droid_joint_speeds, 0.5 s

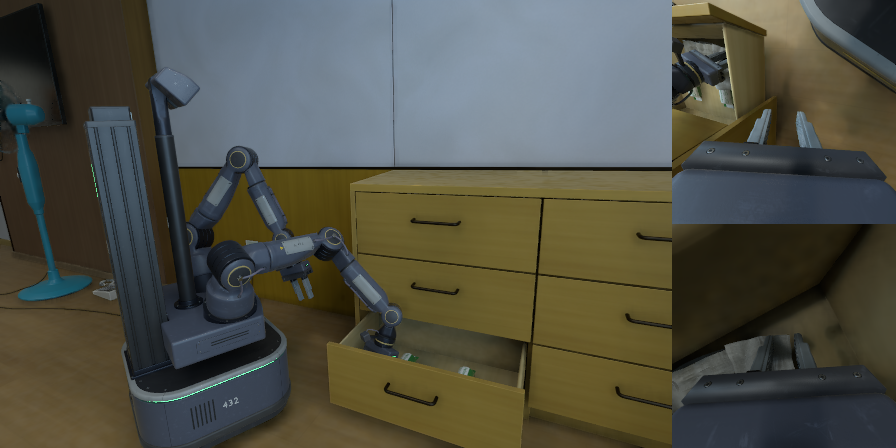R joints -3 93 -62 69 -131 -60 130, 424 -370 124, -39 1 -92, -7 100 4, 28. L joints -47 50 -11 118 3 7 63, 352 -85 342, 16 -30 -94, -41 85 -34, 36. Torso joints 12. Camera -258 -1247 921, 53 81 -24, 83 -56 -5

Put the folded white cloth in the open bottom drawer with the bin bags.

[0.05, 0.08, 0.01, -0.09, 0.02, 0.02, 0.03, 0.74, 0.00, 0.00, 0.00, 0.00, 0.00, 0.00, 0.00, 0.67, 0.000]
